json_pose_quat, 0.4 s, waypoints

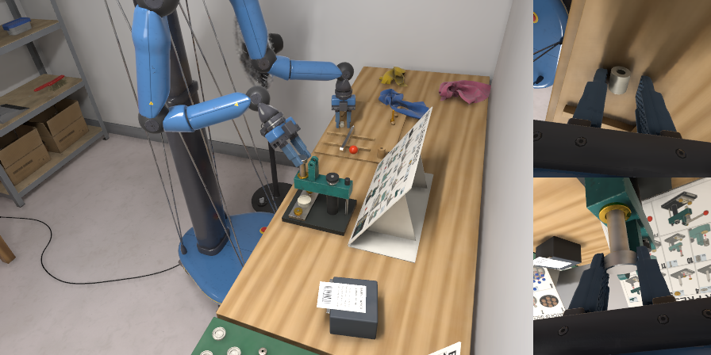R 424 -160 987, 66 -18 -73, 26 97 0, 33. L 409 356 803, 3 -11 -99, 97 26 0, 34. Base. Camera 802 -1102 1717, -37 70 -61, 91 40 -10
{"right": {"position": [0.424, -0.160, 0.987], "rotation": [0.363, 0.120, 0.923, -0.049], "gripper": 0.033}, "left": {"position": [0.409, 0.356, 0.803], "rotation": [0.045, 0.608, 0.792, -0.035], "gripper": 0.034}, "base": [0.000, 0.000, 0.000]}

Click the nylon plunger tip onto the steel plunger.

{"right": {"position": [0.424, -0.160, 1.005], "rotation": [0.365, 0.120, 0.922, -0.049], "gripper": 0.000}, "left": {"position": [0.409, 0.356, 0.821]}}
